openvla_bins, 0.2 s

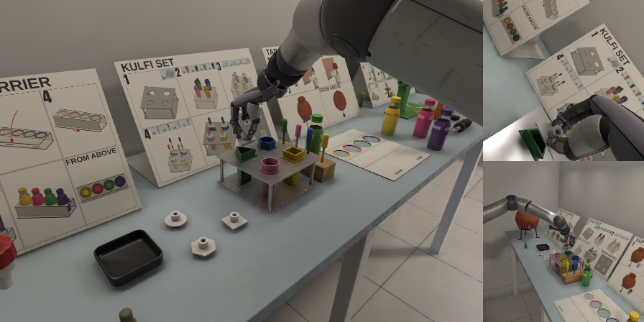R 6 -61 701, -4 89 46, -83 -28 48, 9, tips 12 26 104, 20 49 106, 5 48 105, -8 36 47. Base. Camera 399, 2 -89 -46

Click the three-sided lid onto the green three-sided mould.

128 134 130 126 120 126 0 128 128 128 128 128 128 128 128 128 128 128 128 128 128 128
